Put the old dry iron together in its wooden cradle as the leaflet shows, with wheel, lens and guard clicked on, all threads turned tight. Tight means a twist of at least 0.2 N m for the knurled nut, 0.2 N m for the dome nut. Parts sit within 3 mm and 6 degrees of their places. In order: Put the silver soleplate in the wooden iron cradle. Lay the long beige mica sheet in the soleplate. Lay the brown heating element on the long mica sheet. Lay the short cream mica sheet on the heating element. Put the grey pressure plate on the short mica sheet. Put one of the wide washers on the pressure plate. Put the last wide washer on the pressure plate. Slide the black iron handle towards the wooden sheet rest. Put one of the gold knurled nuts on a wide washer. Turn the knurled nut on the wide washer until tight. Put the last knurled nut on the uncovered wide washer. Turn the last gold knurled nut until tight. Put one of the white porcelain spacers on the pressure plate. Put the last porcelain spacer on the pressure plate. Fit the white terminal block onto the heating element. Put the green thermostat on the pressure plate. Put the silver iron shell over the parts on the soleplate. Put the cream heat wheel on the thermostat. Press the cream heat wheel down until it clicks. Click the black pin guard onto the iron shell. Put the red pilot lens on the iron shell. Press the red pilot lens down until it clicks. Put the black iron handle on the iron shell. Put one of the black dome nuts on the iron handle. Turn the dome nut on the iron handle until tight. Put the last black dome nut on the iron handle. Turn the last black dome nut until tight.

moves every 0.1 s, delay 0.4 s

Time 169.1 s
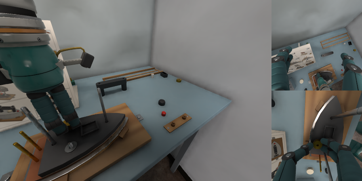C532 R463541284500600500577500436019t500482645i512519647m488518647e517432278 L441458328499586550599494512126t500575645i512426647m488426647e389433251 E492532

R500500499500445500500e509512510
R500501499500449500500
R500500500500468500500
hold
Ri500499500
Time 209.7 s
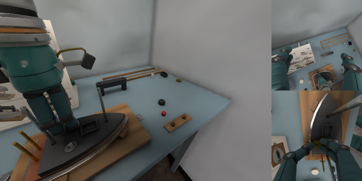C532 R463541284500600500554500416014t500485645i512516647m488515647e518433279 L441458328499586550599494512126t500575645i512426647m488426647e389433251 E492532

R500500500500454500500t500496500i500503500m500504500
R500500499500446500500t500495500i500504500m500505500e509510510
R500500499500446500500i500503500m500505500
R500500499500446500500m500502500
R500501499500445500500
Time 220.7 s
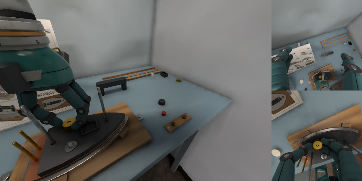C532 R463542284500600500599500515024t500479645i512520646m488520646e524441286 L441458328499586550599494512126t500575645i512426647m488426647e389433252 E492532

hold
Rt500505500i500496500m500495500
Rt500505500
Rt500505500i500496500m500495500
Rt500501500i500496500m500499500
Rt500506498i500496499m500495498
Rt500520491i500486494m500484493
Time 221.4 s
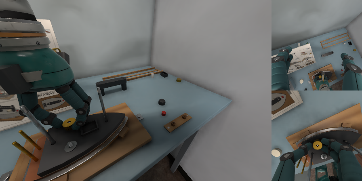C532 R463542284500600500599500515019t500481646i512518646m488518647e524441286 L441458328499586550599494512126t500575645i512426647m488426647e389433252 E492532

R500500500500504500500t500531482i500477489m500475488
R500500501500508500500t500534479i500474487m500472486
R501499501500513500500t500533480m500473487
R501499501500516500500
R501499501500517500500
R501499501500518500500i500476489
R500499500500518500500
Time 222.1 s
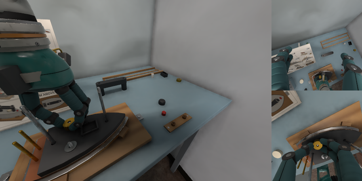C532 R463542284500600500600500507013t500485644i512516645m488515646e524440286 L441458328499586550599494512126t500575645i512426647m488426647e389433252 E492532

R500499500500517500500
R500499500500510500500
hold
R500499500500501500500
hold
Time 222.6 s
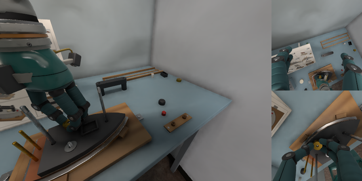C532 R463542284500600500597500474012t500485644i512514645m488515646e522439284 L441458328499586550599494512126t500575645i512426647m488426647e389433252 E492532

Rt500525487i500483492m500479491
R501498500t500509497i500494498m500492498
Rt500499500i500501500m500501500
R500499499500496500500t500498500i500502500m500502500
R500499499500489500500t500498499i500503499m500503499
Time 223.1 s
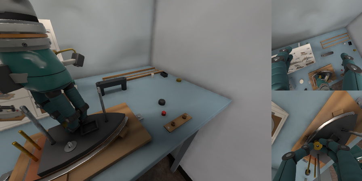C532 R463542284500600500595500468012t500485644i512514645m488515646e522439284 L441458328499586550599494512126t500575645i512426647m488426647e389433252 E492532

R500499499500473501500
R500500499500460500500i500501500e505506505
R500501500500471500500
R500500500500489500500
hold
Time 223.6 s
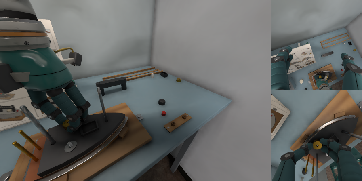C532 R463541284500600500599500489020t500481644i512517645m488518646e524440286 L441458328499586550599494512126t500575645i512426647m488426647e389433252 E492532

hold
R500500500500501500500t500501502i500498501m500498501
Ri500497501m500497501
Rt500503501i500500501
R500501500t500499500i500502500m500495500
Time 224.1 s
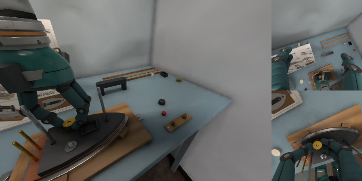C532 R463542284500600500599500515020t500481644i512518646m488519646e524441286 L441458328499586550599494512126t500575645i512426647m488426647e389433252 E492532

Rt500499500m500495500
R500501500500501500500t500502499i500498499m500499499
R500500500500504500500t500513496i500489497m500492497
R500500500500508500500t500519492i500485495m500487494
R500500501500512500500t500519492i500485495m500486494
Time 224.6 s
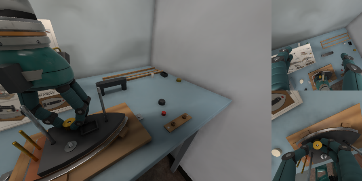C532 R463542284500600500599500515019t500481646i512519647m488516647e524441286 L441458328499586550599494512126t500575645i512426647m488426647e389433252 E492532

R500499501500516500500t500522490i500483494m500483493
R500499501500518500500t500525487i500481492m500481492
R500499501500518500500t500528484i500479490m500479490
R500499501500518500500t500531482i500476488m500476488
R500499501500517500500t500533480i500474487m500474487
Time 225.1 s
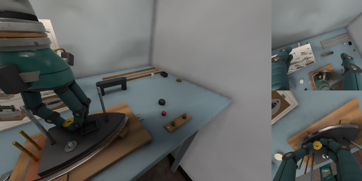C532 R463542284500600500600500497014t500484645i512516646m488514646e523440286 L441458328499586550599494512126t500575645i512426647m488426647e389433252 E492532

R500499500500510500500
hold
Ri500474487
hold
hold
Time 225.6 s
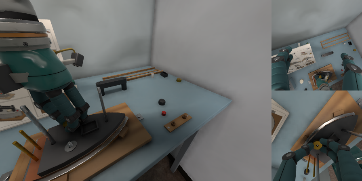C532 R463542284500600500595500469013t500485645i512515646m488514646e522438284 L441458328499586550599494512126t500575645i512426647m488426647e389433252 E492532

hold
hold
R500498500
hold
hold
R500498500500508500500
R500498500500513500500
R500498500500510500500
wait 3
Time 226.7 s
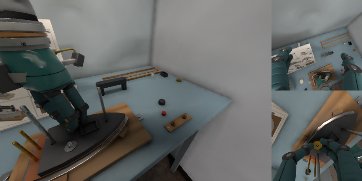C532 R463542284500600500593500462013t500485645i512515646m488514646e522438284 L441458328499586550599494512126t500575645i512426647m488426647e389433252 E492532

hold
hold
R500497500
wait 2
R500497500500508501500
R500497500500513501500
R500497500500509500500
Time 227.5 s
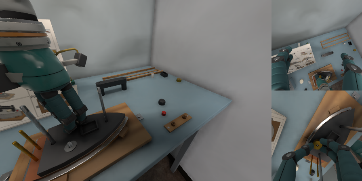C532 R463542284500600500590499457013t500485645i512515646m488514646e522438284 L441458328499586550599494512126t500575645i512426647m488426647e389433252 E492532

R500497499500504500500
hold
hold
Rt500526487i500479491m500480492
R500496500501500500500t500509497i500493498m500493498
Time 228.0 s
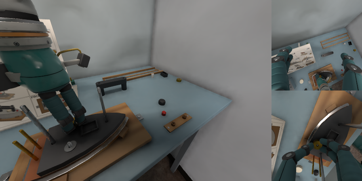C532 R463542284500600500585500447013t500485645i512515646m488514646e521437283 L441458328499586550599494512126t500575645i512426647m488426647e389433251 E492532

R500495500501497500500t500499500i500501500m500501500
R500495499500491500500t500498500i500502500m500502500
R500495499500477500500t500497499i500503499m500503499
R500498499500464500500
R500500499500459500500m500503500e506508506
